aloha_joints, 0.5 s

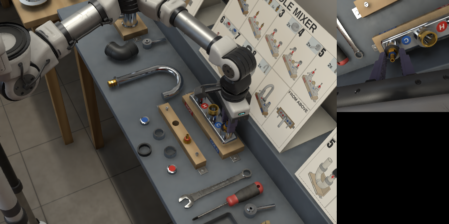R joints -19 102 94 94 78 85 -65, 716 -255 92, -1 0 -100, 15 99 0, 27. Torso joints 606. Base. Camera 214 -896 1108, 29 57 -77, 90 -45 0
[-0.330, 1.782, 1.644, 1.637, 1.359, 1.487, -1.134, 0.25, 0.606, 0.000, 0.000, 0.000]

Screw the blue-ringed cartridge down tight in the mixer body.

[-0.324, 1.803, 1.663, 1.635, 1.341, 1.473, -1.657, 0.00, 0.606, 0.000, 0.000, 0.000]
